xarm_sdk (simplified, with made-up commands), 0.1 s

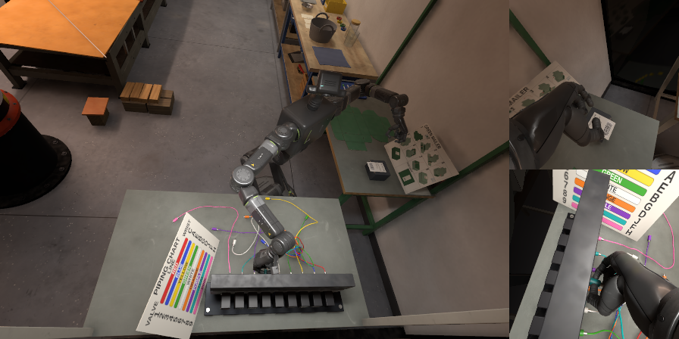R 418 -650 996, 52 1 -86, -71 -55 -44, 2, tips 17 34 106, 18 57 108, 7 45 63, -10 43 56, -22 42 51. L 371 369 1164, 7 -35 -93, -99 -17 -1, 14, tips 17 -27 106, 17 -68 108, 6 -44 74, -10 -41 66, -21 -39 60. Base. Camera 426 -941 2057, -34 47 -81, 66 74 15
right.set_servo_cartesian([417.6, -650.2, 995.9, -152.9, -15.9, -60.2])
right.set_gripper_position(14)
right.move_thumb(16.5, 34.5, 105.8)
right.move_index(18.4, 56.8, 107.9)
right.move_middle(6.5, 45.3, 62.8)
right.move_ring(-10.3, 42.8, 55.6)
right.move_little(-22.2, 42.0, 50.9)
left.set_servo_cartesian([371.3, 369.1, 1163.8, -179.6, -21.2, -80.4])
left.set_gripper_position(124)
left.move_thumb(17.5, -26.6, 106.0)
left.move_index(17.4, -67.6, 107.8)
left.move_middle(6.0, -43.7, 74.0)
left.move_ring(-9.9, -40.6, 65.7)
left.move_little(-21.0, -39.3, 59.5)
base.move(0.0, 0.0, 0.0)

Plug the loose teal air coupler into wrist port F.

right.set_servo_cartesian([423.0, -653.9, 997.4, -152.7, -16.0, -60.2])
right.set_gripper_position(0)
right.move_thumb(22.7, 49.7, 97.9)
right.move_index(21.9, 41.7, 98.6)
right.move_middle(6.6, 45.3, 62.9)
right.move_ring(-10.6, 42.2, 56.1)
right.move_little(-21.8, 42.1, 51.0)
left.set_servo_cartesian([372.0, 368.2, 1163.8, -179.6, -21.1, -80.4])
left.set_gripper_position(128)
left.move_thumb(17.3, -26.3, 105.8)
left.move_index(17.2, -68.1, 107.8)
left.move_middle(5.8, -43.9, 73.5)
left.move_ring(-10.0, -40.5, 64.9)
left.move_little(-21.4, -39.3, 58.9)
base.move(-0.2, 0.3, 0.0)
